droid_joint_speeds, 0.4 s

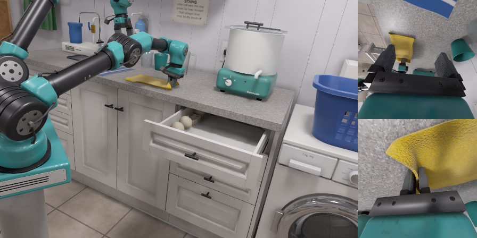R joints -31 79 30 -10 81 3, 758 164 928, -7 11 -99, -51 85 13, 11. L joints 14 27 72 -6 73 -73, 627 508 1122, 12 -21 -97, 86 51 -1, 92. Camera 11 -1024 1325, 52 76 -39, 84 -53 10

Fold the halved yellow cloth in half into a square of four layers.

[-0.01, 0.00, 0.00, 0.00, 0.00, 0.01, 0.95, 0.00, 0.00, 0.00, 0.00, 0.00, 0.00, 0.02]
